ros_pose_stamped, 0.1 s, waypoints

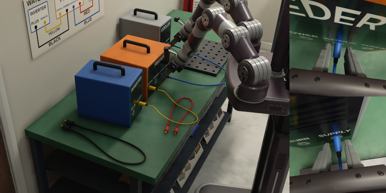R 452 -604 955, 59 -19 -78, -31 -95 -1, 32. L 447 -230 957, 54 -18 -82, -31 -95 0, 32. Base. Camera 283 1579 2019, 12 -82 -55, -99 -16 2
right_pose: {position: {x: 0.4515, y: -0.6043, z: 0.9551}, orientation: {x: 0.932, y: -0.150, z: 0.325, w: 0.047}}
right_gripper: {position: 0.0324}
left_pose: {position: {x: 0.4467, y: -0.2300, z: 0.9567}, orientation: {x: 0.943, y: -0.148, z: 0.293, w: 0.048}}
left_gripper: {position: 0.0324}
base: {forward: 0.0000, left: 0.0000, turn_left: 0.000}

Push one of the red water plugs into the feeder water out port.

right_pose: {position: {x: 0.4164, y: -0.5806, z: 0.9914}, orientation: {x: 0.932, y: -0.149, z: 0.326, w: 0.048}}
left_pose: {position: {x: 0.4160, y: -0.2078, z: 0.9891}, orientation: {x: 0.954, y: -0.114, z: 0.273, w: 0.039}}
